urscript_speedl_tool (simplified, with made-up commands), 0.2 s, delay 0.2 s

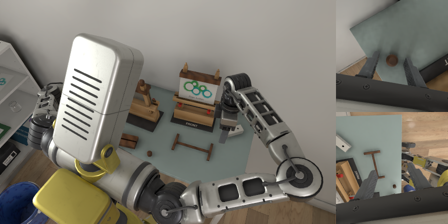R 182 705 433, -4 99 -15, -21 -15 -97, 64. L -231 988 885, 38 91 18, 41 0 -91, 52. Base. Camera 1006, -1 80 59, 100 1 0

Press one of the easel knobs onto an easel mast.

right: speedl(in_tool([0.000, 0.000, 0.000, 0.00, 0.00, 0.00]), a=5)
right: rq_move(106)
left: speedl(in_tool([0.003, 0.000, 0.000, 0.00, 0.00, 0.00]), a=5)
left: rq_move(255)
set_base([0.000, 0.000, 0.00])
